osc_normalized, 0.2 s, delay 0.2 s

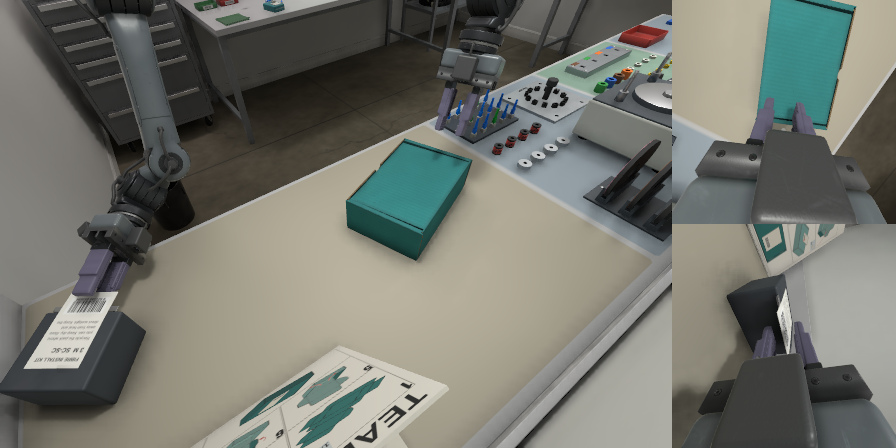R 207 -563 76, 82 -56 -11, 9 -6 99, 30. L 302 94 162, 16 -39 -91, -94 -35 -2, 29. Camera 634 -366 496, -57 33 -75, 55 83 -5

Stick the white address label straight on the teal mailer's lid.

[0.000, 0.000, 0.000, 0.000, 0.000, 0.000, 1.00, 0.000, 0.000, 0.000, 0.000, 0.000, 0.000, 0.38]
